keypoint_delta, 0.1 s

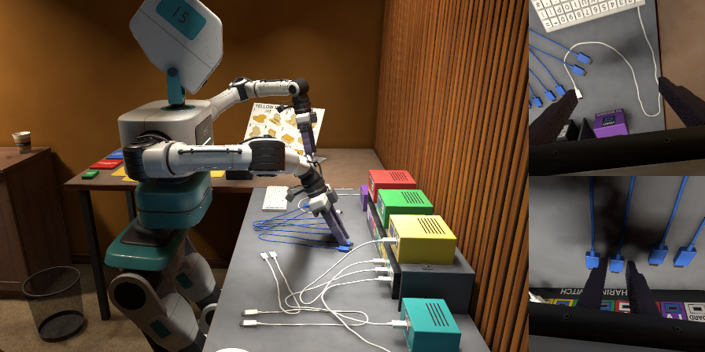R 234 613 1140, 48 87 -15, 30 0 95, 29. L 173 452 1517, 20 98 -4, 19 0 98, 128. Base. Camera 634, -1 33 94, 100 2 0

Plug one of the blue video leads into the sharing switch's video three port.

R500505500509499528492499473 L500500500 B500500500
